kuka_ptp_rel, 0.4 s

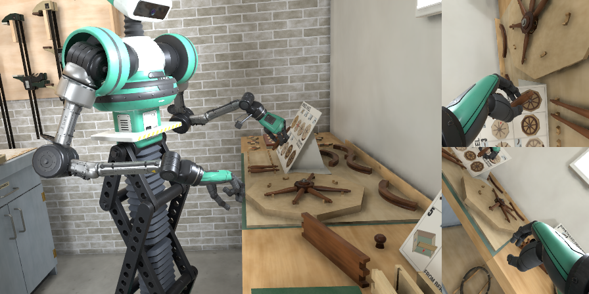R joints -22 22 -11 118 50 -38 -50, 367 -102 946, 36 20 -91, 58 71 39, 26, tips 15 26 124, 24 67 125, 6 67 125, -10 40 66, -21 39 60. L joints -21 22 13 129 2 -72 -29, 360 407 1013, 4 64 -77, -94 28 18, 15, tips 15 -32 124, 24 -62 125, 6 -62 125, -10 -41 59, -21 -41 53. Torso joints 446. Base. Camera 775 -974 1344, -43 87 -23, 90 43 -7

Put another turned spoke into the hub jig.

R: PTP_REL {A1 0.01, A2 -0.05, A3 -0.07, A4 -0.08, A5 -0.07, A6 0.06, A7 -0.03}
R: GRIP(26.1)
L: PTP_REL {A1 13.65, A2 -7.24, A3 -10.19, A4 -8.13, A5 -17.93, A6 -11.38, A7 13.53}
L: GRIP(0.5)
L: SET_middle({middle_x 0.0, middle_y 1.0, middle_z -0.6})
L: SET_ring({ring_x -1.0, ring_y -0.9, ring_z -0.9})
